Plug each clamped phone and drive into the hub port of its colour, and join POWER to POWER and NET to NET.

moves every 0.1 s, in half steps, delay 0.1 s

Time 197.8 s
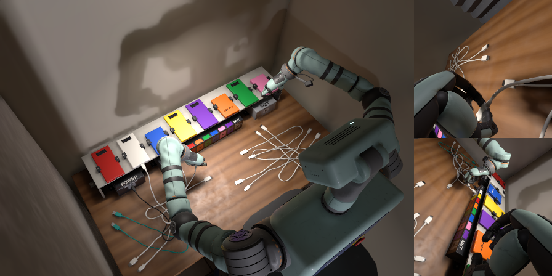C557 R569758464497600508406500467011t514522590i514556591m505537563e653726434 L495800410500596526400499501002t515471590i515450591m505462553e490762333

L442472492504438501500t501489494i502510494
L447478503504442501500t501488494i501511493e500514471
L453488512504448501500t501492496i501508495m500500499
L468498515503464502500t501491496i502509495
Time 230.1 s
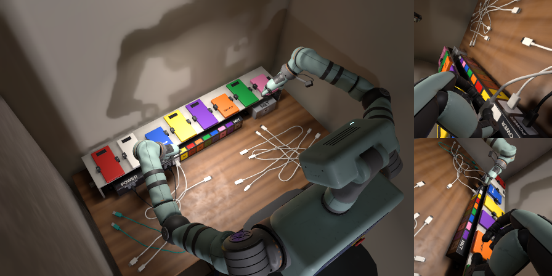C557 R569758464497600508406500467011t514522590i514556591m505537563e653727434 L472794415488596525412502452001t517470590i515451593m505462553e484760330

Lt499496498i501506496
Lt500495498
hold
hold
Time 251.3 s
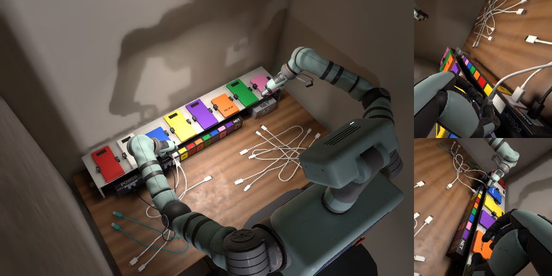C557 R569758464497600508406500467011t514522590i514556591m505537563e653726434 L469794419495597522411506454000t520468588i515451592m506462552e484753338

hold
L498500499503506495500
L498500499507514490500
L497500498507516490500
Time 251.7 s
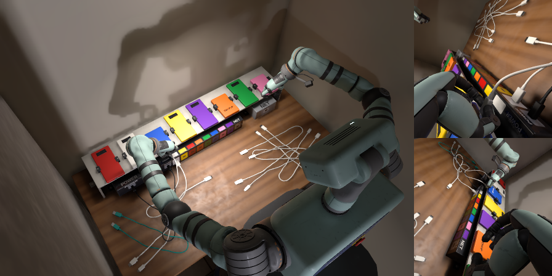C557 R569758464497600508406500467011t514522590i514556591m505537563e653726434 L469794419498597524410509457000t520468588i515451592m506462552e484753339

L497500498507514490500
L498500499505508493500
L500500500501504498500
hold
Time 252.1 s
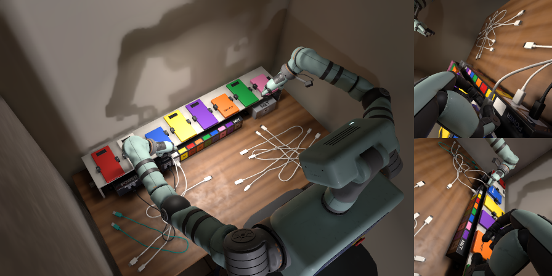C557 R569758464497600508406500467011t514522590i514556591m505537563e653726434 L469794419506596528408516465000t520468588i515451592m506462552e483749342

hold
hold
L497500501
L496500502
Lt497482489i505522483
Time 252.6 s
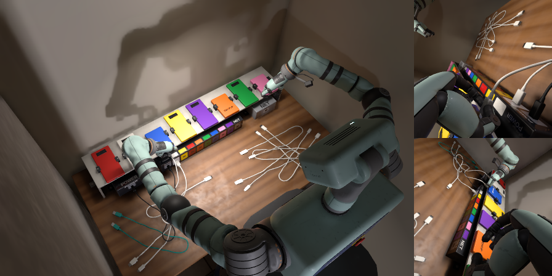C557 R569758464497600508406500467011t514522590i514556591m505537563e653726434 L469794419506596528407516466000t521468588i515451592m506462552e483749342

L495500504
L494502505
hold
L494500505
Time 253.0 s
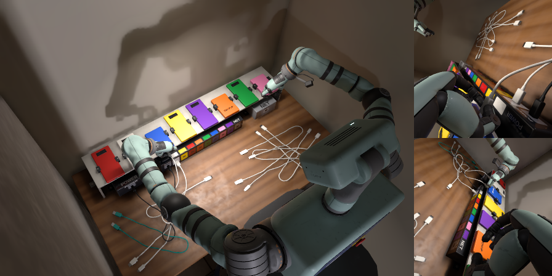C557 R569757464497600508406500467011t514522590i514556591m505537563e653726434 L469794419506596528407516466000t521468588i515451592m506462552e483748343

hold
L495500507
L495500507
hold
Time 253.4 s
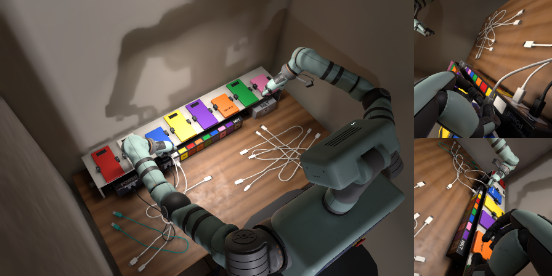C557 R569757464497600508406500467011t514522590i514556591m505537563e653727434 L468794420506596528407516466000t521468588i515451592m506462552e483747344

hold
hold
L493500503498504499500
L493500503498508499500
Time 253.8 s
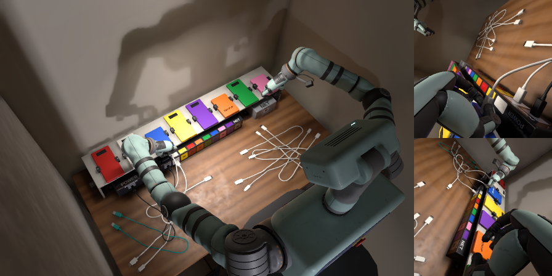C557 R569757464497600508406500467011t514522590i514556591m505537563e653727434 L468794420506596528407516466000t522468588i515451592m506462552e483747344

L492500504500508500500
L492502504500508500500
hold
L497502505500498500500
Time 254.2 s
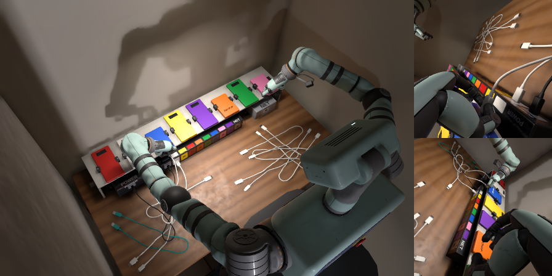C557 R570757463497600508406499467011t514522590i514556591m505537563e653726434 L468794420508596527406516471000t522467588i515451592m506462552e483742348

L497500505500496500500
L495498504
L492500504498502499500
L492500504498504499500
